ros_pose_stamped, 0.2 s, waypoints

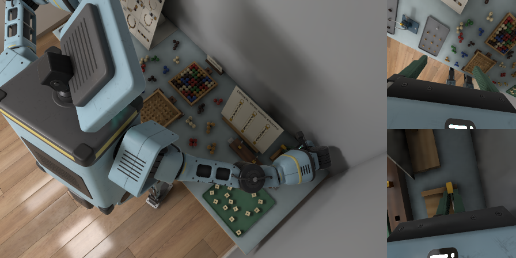R 412 -624 23, 14 47 -87, 96 -29 0, 11. L 382 193 292, 0 0 -100, 0 -100 0, 110. Base. Camera -74 -503 1310, 26 20 -94, 53 -85 -3
right_pose: {position: {x: 0.4120, y: -0.6239, z: 0.0227}, orientation: {x: -0.777, y: -0.576, z: -0.204, w: 0.153}}
right_gripper: {position: 0.0110}
left_pose: {position: {x: 0.3816, y: 0.1928, z: 0.2920}, orientation: {x: -1.000, y: -0.001, z: 0.000, w: 0.000}}
left_gripper: {position: 0.1100}
base: {forward: 0.0000, left: 0.0000, turn_left: 0.000}

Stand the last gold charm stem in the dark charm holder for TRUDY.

right_pose: {position: {x: 0.4121, y: -0.6239, z: 0.0227}, orientation: {x: -0.777, y: -0.576, z: -0.203, w: 0.153}}
right_gripper: {position: 0.0000}
left_pose: {position: {x: 0.3814, y: 0.1928, z: 0.2920}, orientation: {x: -1.000, y: -0.001, z: 0.000, w: 0.000}}
base: {forward: 0.0001, left: 0.0000, turn_left: 0.000}
